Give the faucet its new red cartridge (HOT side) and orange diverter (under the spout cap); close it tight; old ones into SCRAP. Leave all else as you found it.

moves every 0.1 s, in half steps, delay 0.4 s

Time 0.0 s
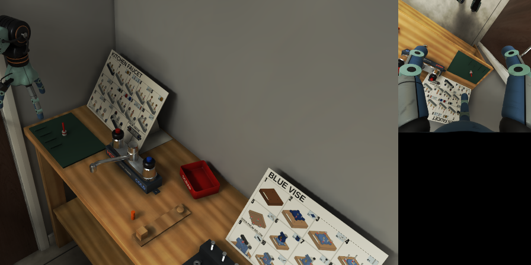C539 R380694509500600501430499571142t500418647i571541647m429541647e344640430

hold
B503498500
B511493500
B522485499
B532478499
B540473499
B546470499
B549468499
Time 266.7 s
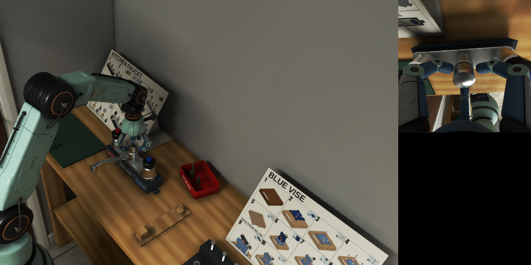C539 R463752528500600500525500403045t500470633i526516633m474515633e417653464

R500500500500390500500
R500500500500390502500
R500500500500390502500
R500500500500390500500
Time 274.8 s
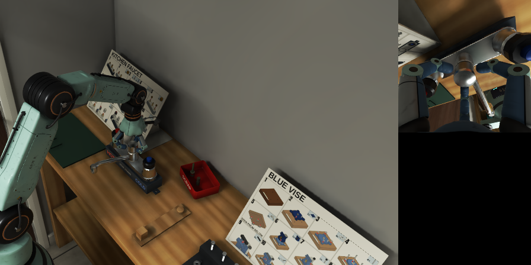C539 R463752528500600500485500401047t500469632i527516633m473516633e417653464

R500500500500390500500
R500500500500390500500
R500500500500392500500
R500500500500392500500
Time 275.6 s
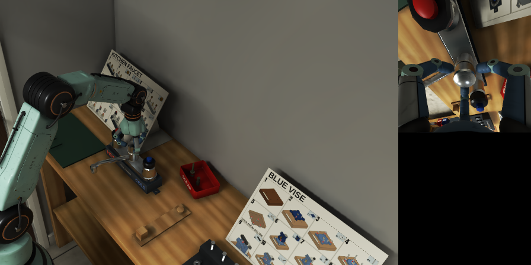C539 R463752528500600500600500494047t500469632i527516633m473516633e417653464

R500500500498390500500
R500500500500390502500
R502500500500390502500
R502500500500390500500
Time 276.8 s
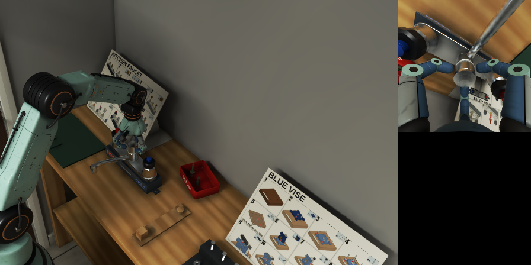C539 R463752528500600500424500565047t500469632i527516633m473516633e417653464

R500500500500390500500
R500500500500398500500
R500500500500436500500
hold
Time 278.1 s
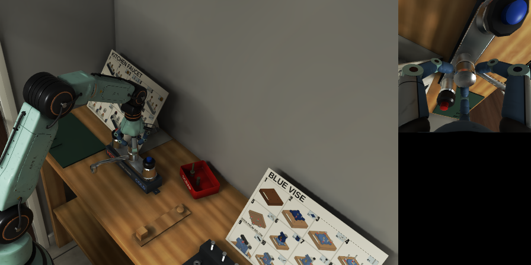C539 R463752528500600500425500433046t500469632i527515633m473515633e417653464

Rt500502498i494496496m505497496
Rt500505496i489493493m510494493
R500500500500508500500t500506496
R500498500500544500500i490494495m509495495
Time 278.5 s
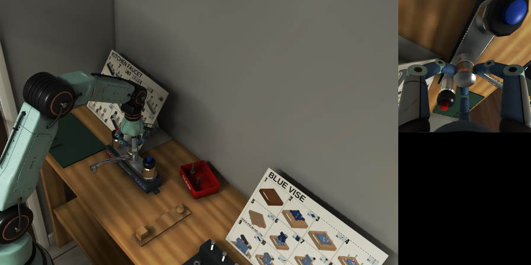C539 R463752528500600500425500433036t500475633i523513633m478513633e417653464

R500498500500582500500i490495495
R500498500500598500500
R500498500500602500500t500507497i489494494m510494494
R500498500500604500500t500508496i487494493m512493493
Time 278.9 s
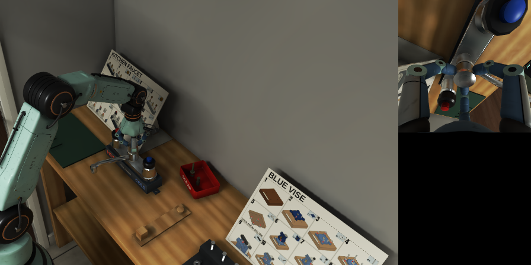C539 R463752528500600500421500439034t500475632i522512632m479512632e417653464

R500500500500602500500i486493493m513493493
R500500500500602500500
R500498500500604500500
R500498500500602500500
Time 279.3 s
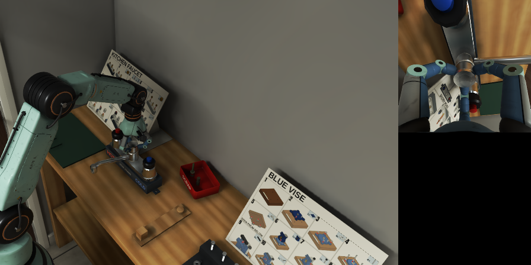C539 R463752528500600500400500508034t500475632i522512632m479512632e417653464

R500500500500604500500
R500500500500602500500
R500498500500602500500
R500500500500604500500
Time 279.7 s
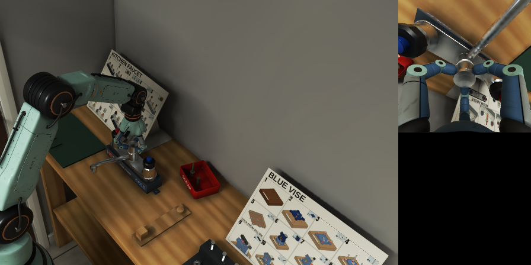C539 R463752528500600500434500575033t500475632i521512632m479512632e417653464

R500500500500604500500
R500500500500602500500
R500500500500602500500
R500500500500604498500
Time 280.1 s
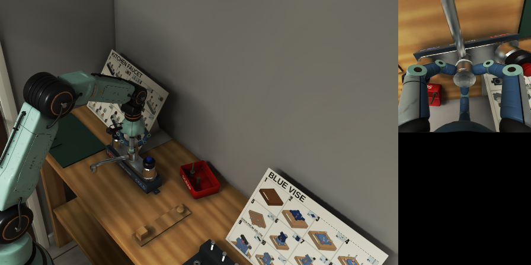C539 R463752528500600500506500600033t500475632i521512632m479512632e417653464

R500500500500602498500
R500500500500602500500
R500500500500604500500t500509495i486494492m512492492
R500500500500604500500
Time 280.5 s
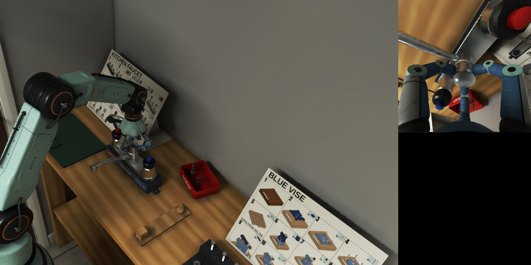C539 R463752528500600500575500567033t500475632i521512632m479512632e417653464

R500500500500604500500
R500498500500602500500
R500498500500602498500
R500500500500604498500
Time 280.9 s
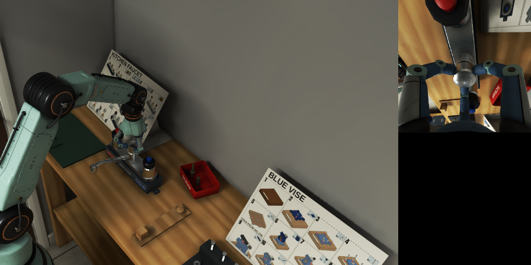C539 R463752528500600500600500495033t500475632i521512632m479512632e417653464

R500500500500602500500
R500500500500602500500
R500500500500604500500
R500498500500602500500
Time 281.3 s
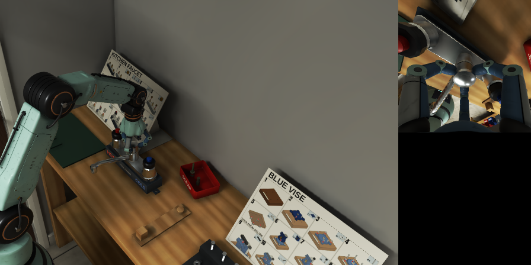C539 R463752528500600500567500426033t500475632i521512632m478512632e417653464

R500498500500594500500
R500500500500560500500
hold
hold
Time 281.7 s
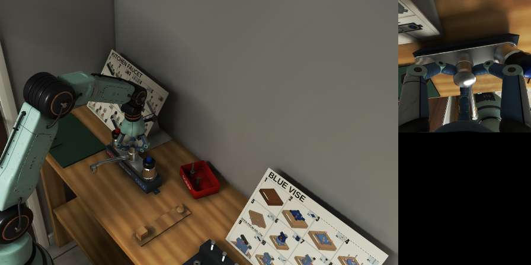C539 R463752528500600500496500400033t500475632i521512632m478512632e417653464

R500498500498500500500
hold
R500500500500500500500
hold
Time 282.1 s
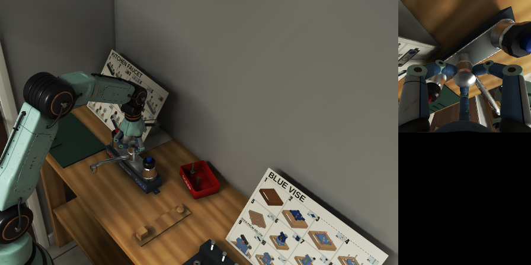C539 R463752528500600501461500408033t500475632i521512632m478512632e417653464

hold
Rt500507497i490495495m510494495
Rt500502499i496498499m504498499
Rt500499500i501500500m499500500
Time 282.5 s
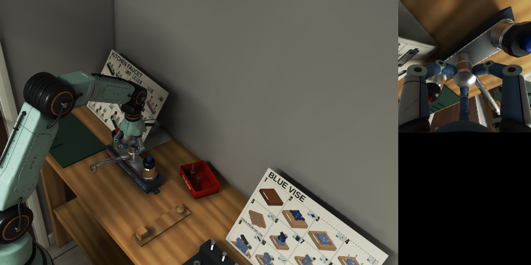C539 R463752528500600500461500408033t500475632i521512632m478512632e417653464

Rt500497500i502502500m497501500
R500500500t500495500i504503499m496502499
Rt500495500i505503499m496503499
Ri504502500m497503500
hold
R500500500500492500500i500500501
R500500500500454500500
R500500500500414500500
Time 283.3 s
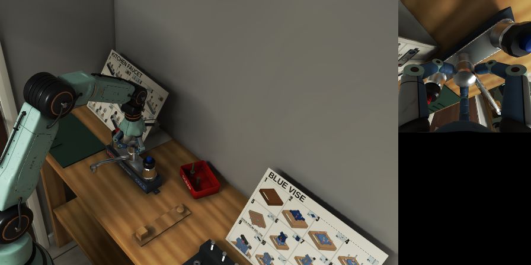C539 R463752528500600500461500408044t500469632i526515632m474514632e417653464

R500500500500394500500
R500500500500390500500
R500500500500388502500
R500500500500392502500
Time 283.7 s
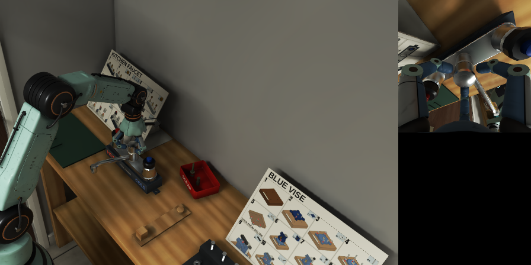C539 R463752528500600500475500403047t500468632i527516633m473516632e417653464

R500500500500390500500
R500500500500390500500
R500500500500390500500
R500500500500390502500
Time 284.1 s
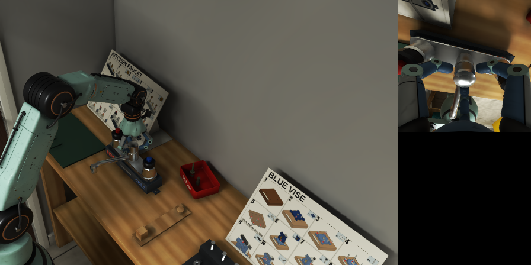C539 R463752528500600500562500422047t500468632i527516633m473516632e417653464

R500500500500390502500
R500500500500390500500
R500500500500392500500
R500500500500388500500
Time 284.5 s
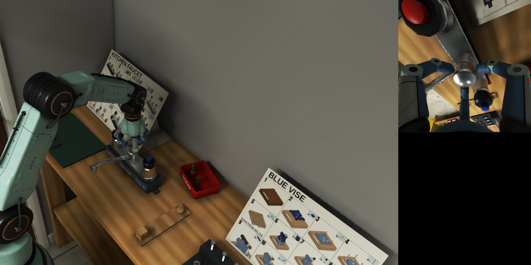C539 R463752528500600500598500483047t500468632i527516633m473516632e417653464

R500500500500388500500
R500500500500390500500
R500500500500390500500
R500500500498390500500
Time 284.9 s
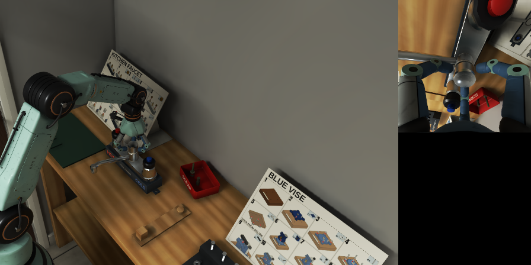C539 R463752528500600500579500561047t500468632i527516633m473516632e417653464

R500500500498390500500
R500500500500390502500
R500500500500390502500
R500500500500390500500
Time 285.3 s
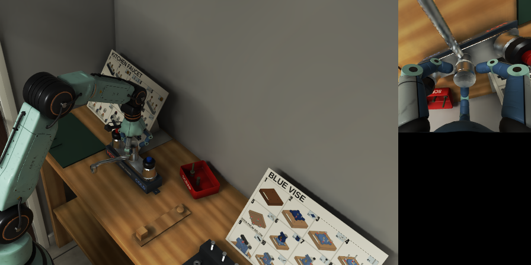C539 R463752528500600501508499600047t500468632i527516633m473516632e417653464

R500500500500390500500
R500500500500390500500
R500500500500390500500
R500500500500390500500
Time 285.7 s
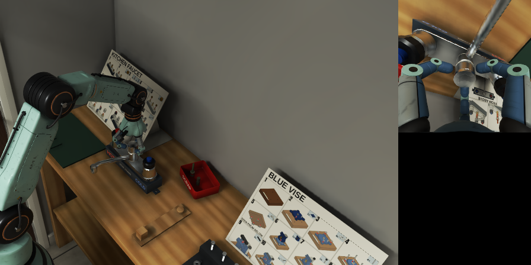C539 R463752528500600500432500573047t500468632i527516633m473516632e417653464

R500500500500392500500
R500500500500398500500
R500500500500434500500
hold
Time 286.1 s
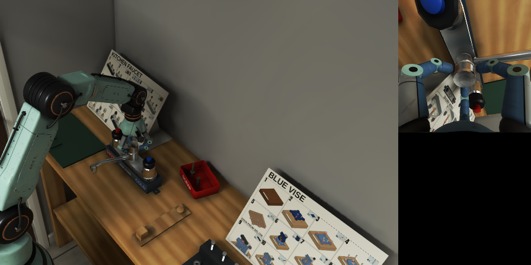C539 R463752528500600500400500497047t500468632i527516633m473516632e417653464

hold
hold
Rt500504501i496497500m504498501
hold
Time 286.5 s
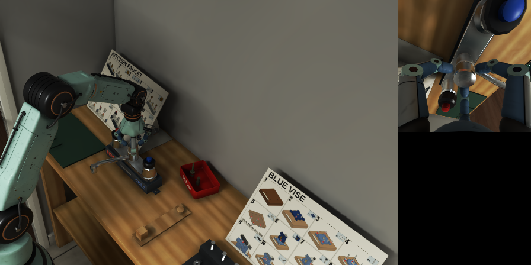C539 R463752528500600500424500435047t500468632i527516633m473516632e417653464

Ri495497500m504497500
Rt500506500i495497500m505497500
Ri499500500m505497500
Rt500500499i499499499m501500499
Rt500502497i493496496m506497496
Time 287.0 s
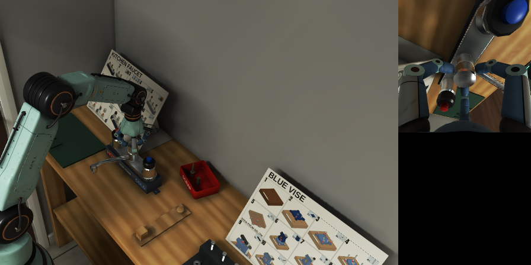C539 R463752528500600500425500434041t500471633i524514633m475515633e417653464

Rt500506496i489493493m510494493
R500500500500524500500i489494494
R500498500500568500500
R500498500500600500500
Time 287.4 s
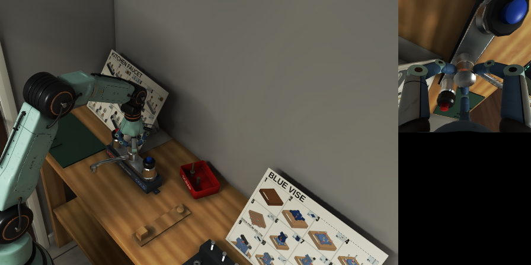C539 R463752528500600500425500434036t500474633i522513633m478513633e417653464

R500498500500608500500t500507497i489495494
R500498500500608500500i488494493m511493493
R500498500500610500500t500509496i487493493m512493493
R500498500500610500500t500509495i486493492m513492492
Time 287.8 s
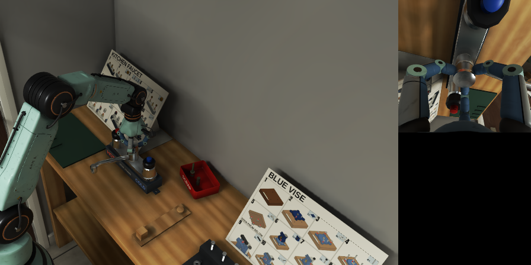C539 R463752528500600500407500463034t500475632i521512632m479513632e417653464

R500498500500612500500
R500498500500610500500
R500498500500610500500
R500498500500610500500
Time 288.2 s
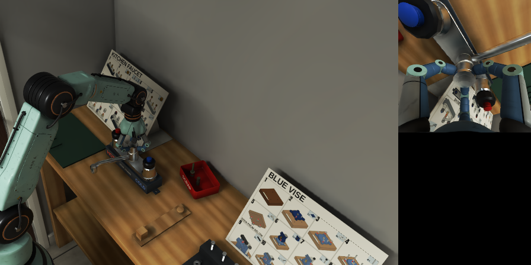C539 R463752528500600500410500543034t500475632i521512632m479513632e417653464

R500498500500610500500
R500498500500608498500
R500498500500610498500
R500498500500610500500
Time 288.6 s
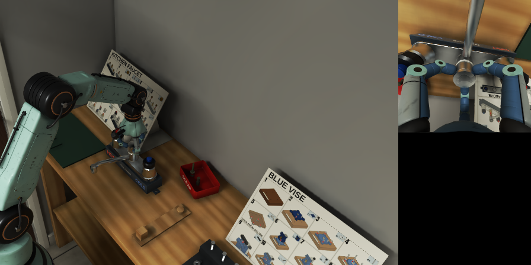C539 R463752528500600500472500596033t500475632i521512632m479513632e417653464

R500498498500610500500
R500498498500610500500
R500498500500610498500
R500498500500612498500
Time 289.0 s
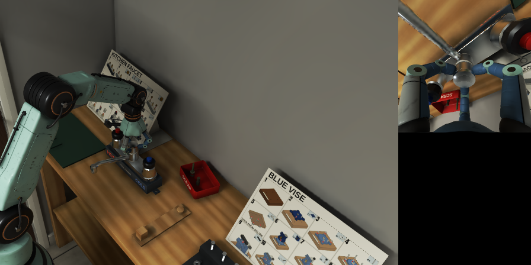C539 R463752528500600500552500586033t500475632i521512632m479513632e417653464

R500498500500612500500
R500498500500608500500
R500498500500610498500
R498498500500610498500
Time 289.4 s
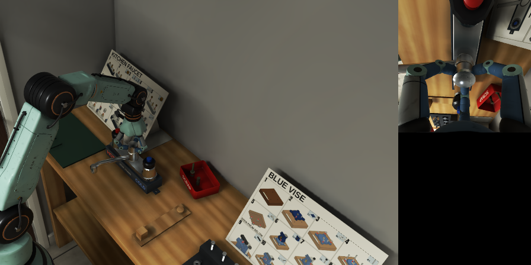C539 R463752528500600500600500509033t500475632i521512632m479513632e417653464

R498498500500610500500
R500498500500608500500
R500498500500610498500
R500498500500610498500
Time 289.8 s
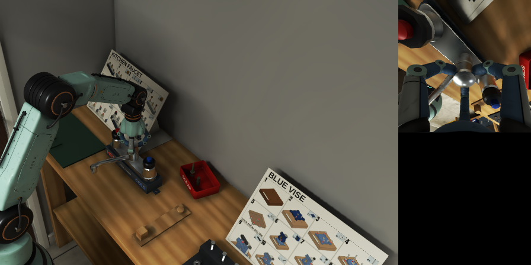C539 R463753528500600500580500440033t500475632i521512632m479513632e417653464

R500498500500610500500
R500498500500586500500
R500498500500540500500
R500498500500510500500
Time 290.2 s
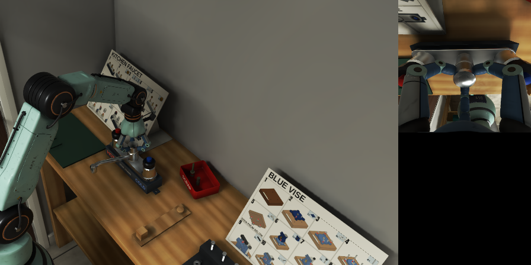C539 R463753528500600500510500401033t500475632i521512632m479513632e417653464

hold
hold
hold
Ri485494492m512491493
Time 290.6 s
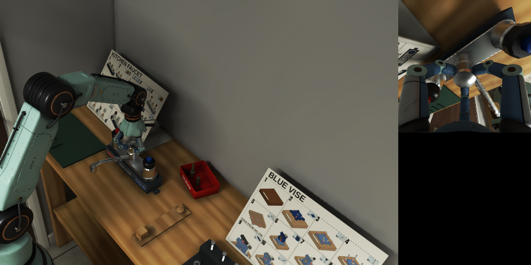C539 R463753528500600500462500408033t500475632i521512632m479513632e417653464

R500496500
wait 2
Rt500504498i492497496m507495496
Rt500500499i500499500m501500500
Rt500498500i502501500m498501500
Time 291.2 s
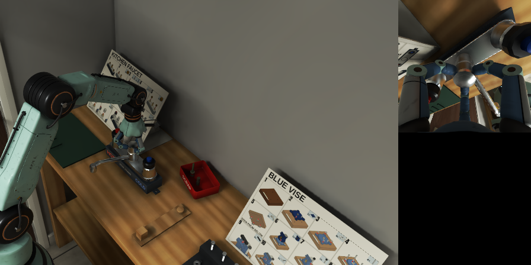C539 R463753528500600500462500408033t500475632i521512632m479512632e417653464

Rt500496500i503502500m497502500
Rt500495500i505503499m495502499
hold
Rt500498500m498501500
Ri501501500
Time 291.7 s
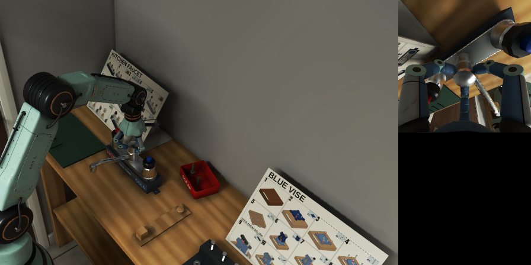C539 R463752528500600500462500408038t500473632i523513633m477514633e417653464

R500500500500476500500
R500500500500432500500
R500500500500400500500
R500500500498392500500
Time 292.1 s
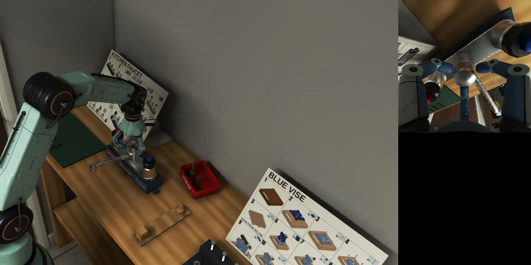C539 R463752528500600500462500408046t500469632i527515632m473515632e417653464

R500500500498392500500
R500502500500392502500
R500500500500390502500
R500500500500390500500
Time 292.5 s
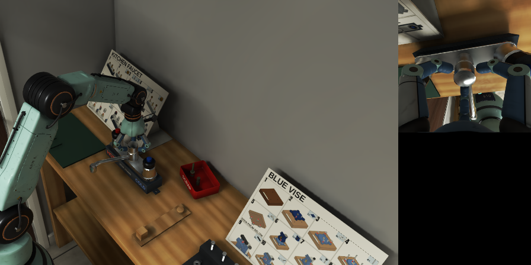C539 R463752528500600500516500401046t500469632i527516632m473515633e417653464

R500500500500392500500
R500500500500390502500
R500500500500390502500
R500500500500390500500
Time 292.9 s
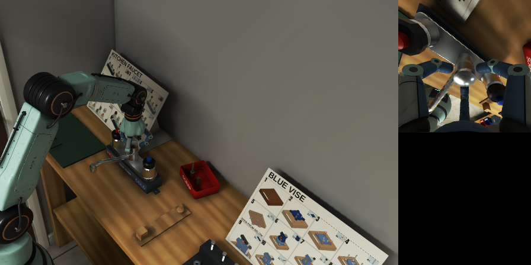C539 R463752528500600500584500445046t500469632i527516632m473515633e417653464

R500500500500392500500
R500500500500390500500
R500500500500390500500
R500500500500392500500
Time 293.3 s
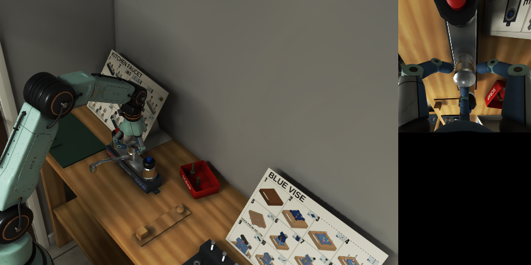C539 R463752528500600500597500525046t500469632i527516632m473515633e417653464

R500500500498390502500
R500500500498390502500
R500500500500390500500
R500500500500390500500
